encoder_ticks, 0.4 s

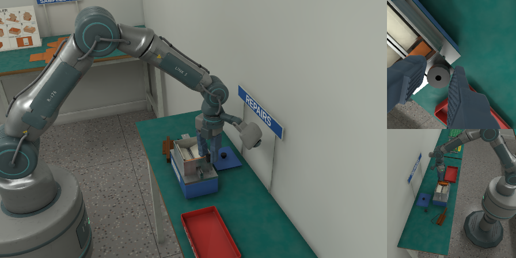R joints -9 37 95 0 49 147, 606 87 157, -1 0 -100, 66 -75 -1, 31. Torso joints 195. Base. Camera 438 -902 898, 9 84 -53, 99 -13 -3
1950,2463,3124,2051,2610,3717,31,195,0,0,2048

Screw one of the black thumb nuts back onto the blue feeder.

1937,2471,3110,2048,2614,3147,31,195,0,0,2048
